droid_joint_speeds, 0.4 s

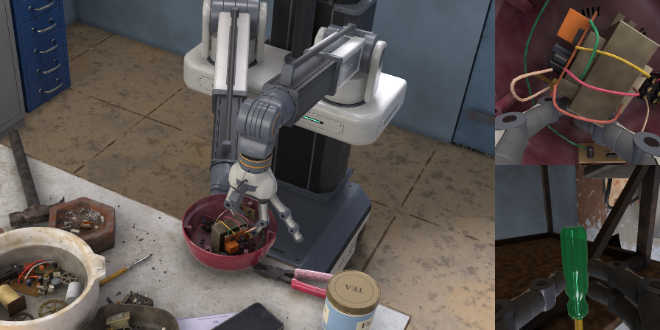R joints -28 67 167 158 -26 110, 723 229 658, 80 60 1, -60 80 -1, 15, tips 0 -17 145, 12 15 146, -12 15 146. L joints 6 105 274 1 -104 83, 723 243 815, 2 -1 -100, -1 -100 1, 42, tips 0 5 141, 12 -6 145, -12 -102 129. Torso joints 376. Camera 1684 701 1753, -72 -35 -60, -48 88 6

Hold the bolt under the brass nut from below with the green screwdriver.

[0.00, 0.00, 0.000, 0.00, 0.00, 0.00, 1.00, 0.000, 0.000, 0.000, 0.000, 0.000, 0.000, 0.000, 0.000, 0.000, 0.00, 0.00, 0.000, 0.00, 0.00, 0.00, 0.61, 0.000, 0.013, 0.004, 0.000, -0.005, 0.003, 0.000, 0.000, 0.000, 0.000]
